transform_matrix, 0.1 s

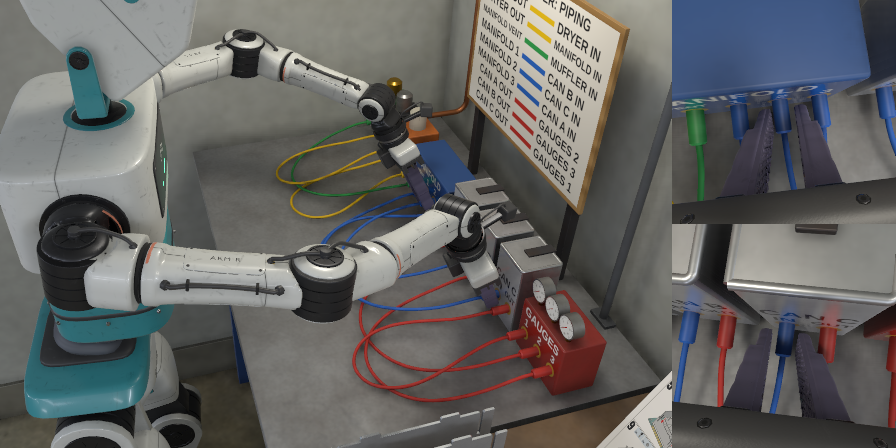R 697 -60 902, 39 21 -90, 12 -98 -17, 24. L 660 248 903, 42 -11 -90, 11 -98 17, 22. Base. Camera 260 -977 1815, 13 78 -61, 99 -17 0
right matrix: 0.913 0.118 0.391 0.697 0.039 -0.978 0.206 -0.060 0.406 -0.173 -0.897 0.902; gripper: 0.024
left matrix: 0.900 0.115 0.420 0.660 0.177 -0.978 -0.111 0.248 0.398 0.174 -0.901 0.903; gripper: 0.022
base: 0.000 0.000 0.000

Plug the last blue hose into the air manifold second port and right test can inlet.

right matrix: 0.914 0.118 0.389 0.696 0.038 -0.978 0.206 -0.061 0.405 -0.173 -0.898 0.903; gripper: 0.029
left matrix: 0.900 0.116 0.421 0.660 0.177 -0.978 -0.110 0.249 0.399 0.174 -0.900 0.903; gripper: 0.029
